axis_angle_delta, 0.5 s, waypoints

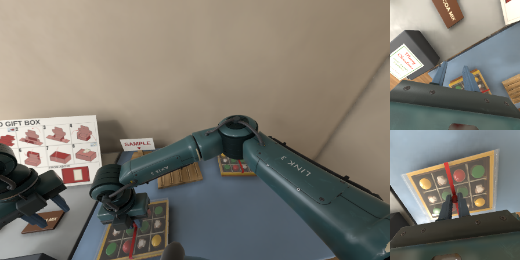R 315 146 63, 1 -1 -100, 1 -100 1, 14. L 338 350 131, 0 0 -100, 72 -69 0, 37. Base. Camera 117 -12 522, 83 -11 -55, -13 -99 0

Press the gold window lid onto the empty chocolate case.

right position: 0.0 0.0 -1.8; rotation: -0.31 -0.84 -0.44 0.2; gripper: 0.0
left position: 0.0 0.0 0.1; rotation: -0.08 0.23 0.97 0.4
base: 0.0 0.0 0.0
